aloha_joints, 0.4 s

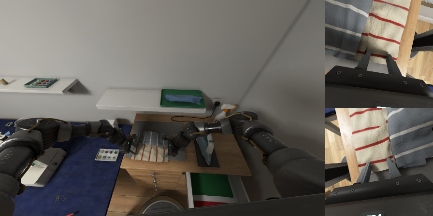R joints 62 24 -107 94 -36 -18 -116, 442 -57 888, 7 44 -90, 99 -15 0, 45. L joints 69 31 -114 85 -36 3 -137, 472 153 888, -7 -43 -90, -99 15 0, 45. Torso joints 937. Base. Head -5 45. Camera 130 -7 1635, 70 -6 -71, -9 -100 0
[1.200, 0.536, -1.986, 1.491, -0.626, 0.058, -2.395, 0.41, 1.084, 0.427, -1.866, 1.635, -0.622, -0.308, -2.018, 0.41, 0.937, 0.000, 0.000, 0.000, -0.087, 0.787]

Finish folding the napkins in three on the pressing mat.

[1.200, 0.538, -1.989, 1.488, -0.627, 0.060, -2.398, 0.41, 1.088, 0.433, -1.870, 1.635, -0.628, -0.302, -2.026, 0.41, 0.936, 0.000, 0.000, 0.000, -0.089, 0.787]
